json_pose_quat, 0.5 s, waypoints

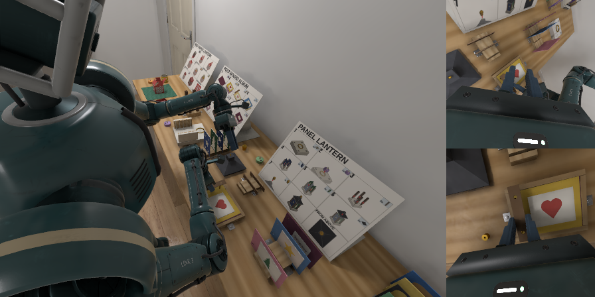R 341 154 58, 35 3 -94, 13 -99 1, 21. L 440 183 217, 12 -69 -71, -57 -64 52, 22. Base. Camera 164 -336 714, 31 69 -66, 93 -35 7
{"right": {"position": [0.341, 0.154, 0.058], "rotation": [0.006, -0.982, -0.063, -0.179], "gripper": 0.021}, "left": {"position": [0.440, 0.183, 0.217], "rotation": [0.340, 0.889, -0.257, 0.166], "gripper": 0.022}, "base": [0.000, 0.000, 0.000]}

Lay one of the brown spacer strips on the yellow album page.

{"right": {"position": [0.338, 0.158, 0.051], "rotation": [0.007, -0.982, -0.063, -0.180], "gripper": 0.000}, "left": {"rotation": [0.339, 0.889, -0.258, 0.167]}, "base": [-0.001, 0.000, 0.000]}
